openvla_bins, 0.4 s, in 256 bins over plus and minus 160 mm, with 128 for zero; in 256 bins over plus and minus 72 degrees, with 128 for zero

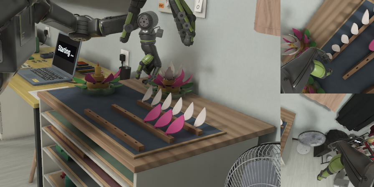R 29 -107 711, -3 96 29, 100 1 9, 96, tips 15 -12 123, 21 106 124, 4 106 125, -13 107 122, -28 104 102. L 8 -58 1447, -54 84 3, -74 -45 -50, 21, tips 15 -29 124, 24 -65 125, 6 -65 125, -10 -40 66, -21 -39 60. Base. Camera 493, 4 -95 -29

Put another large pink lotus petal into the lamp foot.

128 128 128 128 128 128 255 128 128 128 128 128 128 128 128 128 128 128 128 128 128 128 161 151 54 127 118 126 56 128 128 128 128 128 128 128 128 128 128 128 128 128 128 128 128 128 128
